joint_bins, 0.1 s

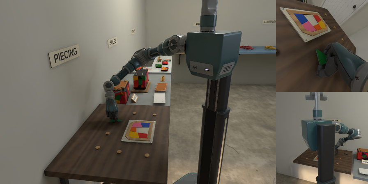R joints 4 73 -32 81 119 -54 -92, 387 -403 827, 0 0 -100, 37 93 1, 29, tips 17 18 107, 16 79 107, 7 44 67, -10 40 61, -21 40 55. Torso joints 795. Base. Camera 885 589 1446, -53 -77 -36, -81 58 -4

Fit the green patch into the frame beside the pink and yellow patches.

119 136 129 141 131 143 139 36 128 128 128 128 128 128 128 128 128 128 128 128 128 128 128 128 128 128 128
